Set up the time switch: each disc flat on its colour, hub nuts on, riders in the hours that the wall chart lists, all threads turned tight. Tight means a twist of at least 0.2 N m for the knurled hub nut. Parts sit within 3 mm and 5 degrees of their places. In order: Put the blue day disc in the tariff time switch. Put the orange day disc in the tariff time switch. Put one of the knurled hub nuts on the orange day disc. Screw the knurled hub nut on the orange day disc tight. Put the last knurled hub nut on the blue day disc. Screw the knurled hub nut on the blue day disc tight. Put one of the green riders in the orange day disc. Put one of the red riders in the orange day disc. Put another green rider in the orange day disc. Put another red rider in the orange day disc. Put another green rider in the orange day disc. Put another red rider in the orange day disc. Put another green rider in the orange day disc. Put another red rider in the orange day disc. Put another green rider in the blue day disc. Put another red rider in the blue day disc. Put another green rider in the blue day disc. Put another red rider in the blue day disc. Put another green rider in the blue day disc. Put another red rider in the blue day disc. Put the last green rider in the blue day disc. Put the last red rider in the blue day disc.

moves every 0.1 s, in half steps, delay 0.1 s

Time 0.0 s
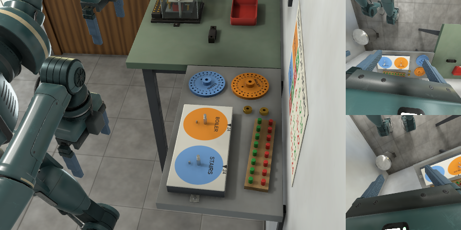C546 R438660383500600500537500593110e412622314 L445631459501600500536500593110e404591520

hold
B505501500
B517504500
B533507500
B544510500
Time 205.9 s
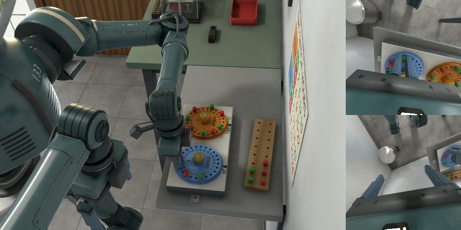C546 R452660352500600500537500593110e418619286 L482707409507600499517499599011e480654484

hold
L500502500500500500510
L500502500500500500506
hold
hold
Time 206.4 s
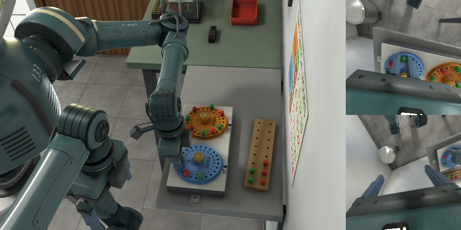C546 R452660352500600500537500593110e418619286 L482707409507600499517499599017e480654484

L500494500
L500478500
L504458499500500500503
L515438501
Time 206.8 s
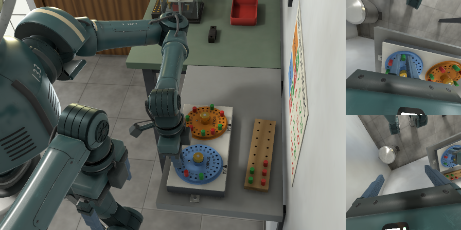C546 R452660352500600500537500593110e418619286 L482702409507600499516500599018e481652483

L536434500
L570448501
L593470500
L603492502
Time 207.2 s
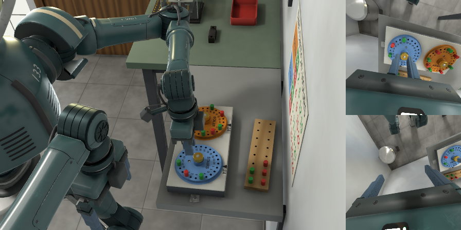C546 R452660352500600500537500593110e418619286 L493691409506600499516500599020e482648483

L604510500
L606522500
L603532502
L601540501
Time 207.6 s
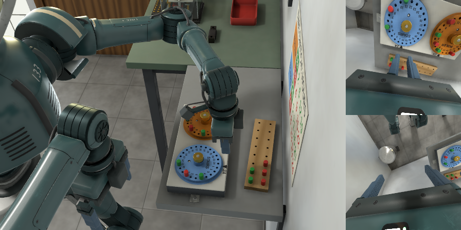C546 R452660352500600500537500593110e418619286 L516694409506600499516500599020e484647479

L593544500
L580544502
L561542500
L540538499
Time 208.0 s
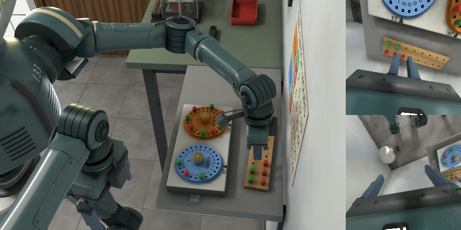C546 R452660352500600500537500593110e418619286 L536704410505600499516500599020e486649469

L521532501
L508522501
L503512499
hold
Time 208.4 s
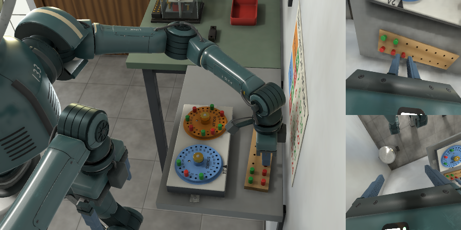C546 R452660352500600500537500593110e418619286 L538709410506600499517500599020e487651467

hold
hold
hold
L499512502
L499522502
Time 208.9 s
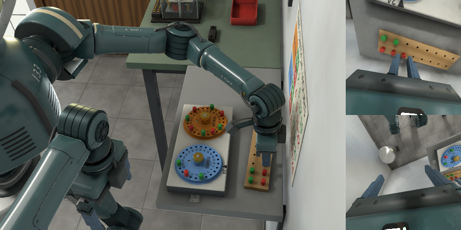C546 R452660352500600500537500593110e418619286 L538710410506600499517499599020e486651467

L502522501
L501514498
L500508500
L500506500
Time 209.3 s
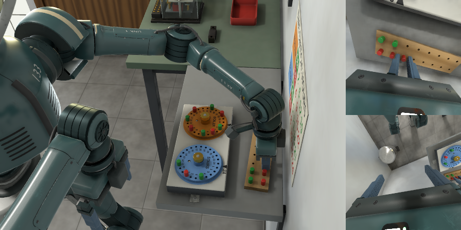C546 R452660352500600500537500593110e418619286 L538713410506600500517499599020e486652467

hold
hold
L500500500500500500487
hold
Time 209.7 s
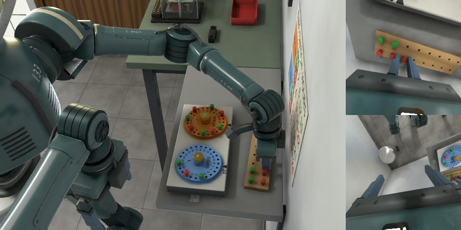C546 R452660352500600500537500593110e418619286 L539714410506600500517499599019e486653466

hold
hold
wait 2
L500484500
L496466501
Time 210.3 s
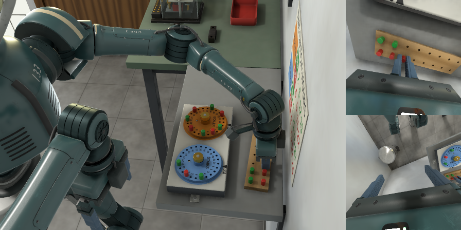C546 R452660352500600500537500593110e418619286 L538714410506600500517499599011e486652467

L478454503
L456452506
L433456509
L416462509
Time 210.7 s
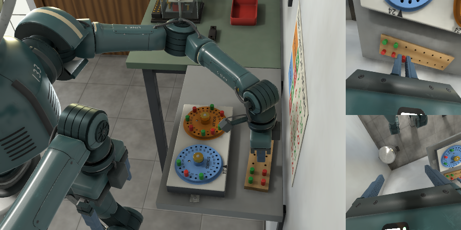C546 R452660352500600500537500593110e418619286 L534705410507600499517499599011e486650471

L408470510
L406476510
L404480509
L401484510
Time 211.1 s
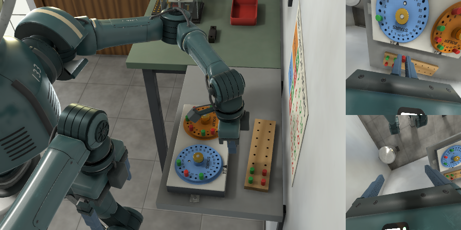C546 R452660352500600500537500593110e418619286 L515697412507600499517500599011e483648482

L401492510
L406500510
L416514509
L432524506
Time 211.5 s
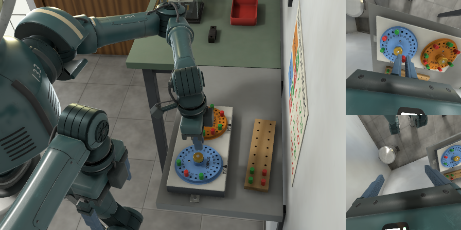C546 R452660352500600500537500593110e418619286 L491695414507600499517500599011e479649489

L458528505
L478528501499500502500
L492522499
L498514499
